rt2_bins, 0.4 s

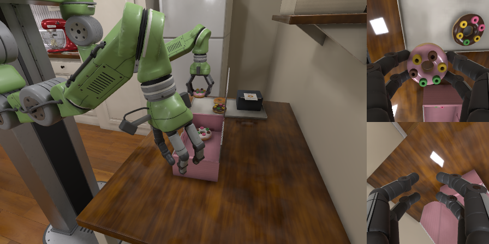R 596 -262 176, 24 0 -97, -73 66 -18, 26, tips 18 -21 147, 18 21 146, -18 21 147, -18 -21 147. L 557 297 118, 1 0 -100, 100 -5 1, 53, tips 18 34 146, 18 -35 146, -18 -35 146, -18 33 146. Base. Camera 669 -565 444, -20 85 -49, 98 21 -3

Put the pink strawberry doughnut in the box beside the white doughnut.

0 128 128 128 128 128 128 203 128 128 128 128 128 128 128 128 128 128 128 128 138 44 129 129 123 130 179 128 129 129 128 128 128 128 128 128 128 128 128 128 128 128
